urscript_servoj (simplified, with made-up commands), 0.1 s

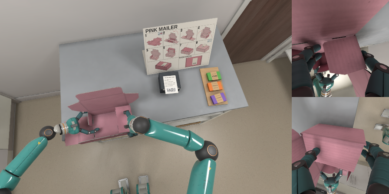R joints 70 50 -52 105 -106 79 56, 499 -94 948, 24 28 -93, -95 -11 -28, 104, tips 0 -60 146, 12 61 146, -12 59 147. L joints 66 56 -70 79 -40 38 -3, 561 103 899, 22 -83 -52, 96 10 24, 95, tips 0 57 146, 12 -55 147, -12 -55 147. Torso joints 482. Base. Camera 341 -154 1852, 30 -7 -95, -18 -98 1
right: servoj([1.2179, 0.8784, -0.9080, 1.8290, -1.8558, 1.3835, 0.9744])
right: rq_move(46)
right: set_thumb([0.000, -0.060, 0.146])
right: set_index([0.012, 0.061, 0.146])
right: set_middle([-0.012, 0.059, 0.147])
left: servoj([1.1485, 0.9845, -1.2251, 1.3837, -0.6931, 0.6598, -0.0492])
left: rq_move(63)
left: set_thumb([0.000, 0.057, 0.146])
left: set_index([0.012, -0.055, 0.147])
left: set_middle([-0.012, -0.055, 0.147])
set_torso([0.482])
set_base([0.000, 0.000, 0.0000])

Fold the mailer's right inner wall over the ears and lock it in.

right: servoj([1.2511, 0.8433, -0.9257, 1.7538, -1.8115, 1.4286, 0.9297])
right: set_index([0.012, 0.059, 0.147])
right: set_middle([-0.012, 0.060, 0.146])
left: servoj([1.1343, 0.9811, -1.2329, 1.3978, -0.7147, 0.6259, -0.0671])
left: rq_move(60)
left: set_thumb([0.000, 0.054, 0.146])
left: set_index([0.012, -0.063, 0.147])
left: set_middle([-0.012, -0.056, 0.147])
set_torso([0.481])
